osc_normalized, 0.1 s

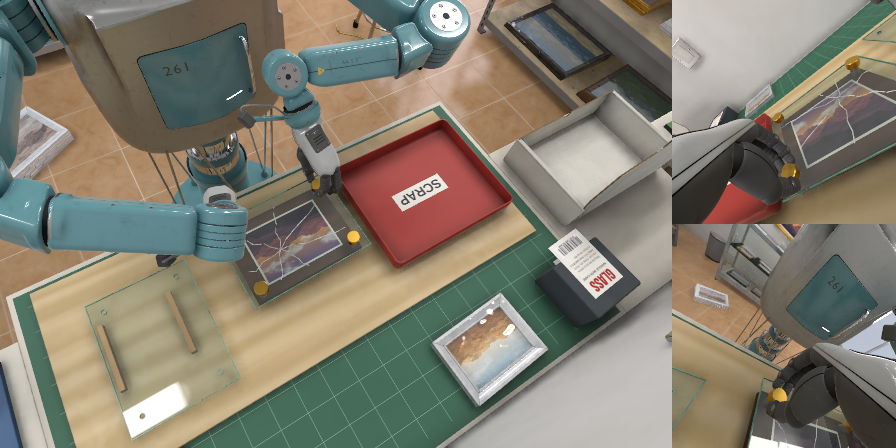R 401 -89 63, 0 1 -100, -95 32 0, 16, tips 16 30 124, 24 60 125, 7 62 125. L 398 101 63, -1 -1 -100, -98 -22 1, 17, tips 15 -31 124, 24 -62 125, 6 -63 125. Base. Camera 770 -130 768, -35 28 -89, 51 86 6

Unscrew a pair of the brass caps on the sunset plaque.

[0.003, -0.001, 0.000, -0.002, 0.005, 0.218, 0.98, 0.000, 0.000, 0.000, 0.000, 0.000, 0.000, 0.000, 0.000, 0.000, -0.002, -0.003, 0.000, 0.004, -0.005, 0.223, 0.97, 0.000, 0.000, 0.000, 0.000, 0.000, 0.000, 0.000, 0.000, 0.000, 0.000, 0.000, 0.000]
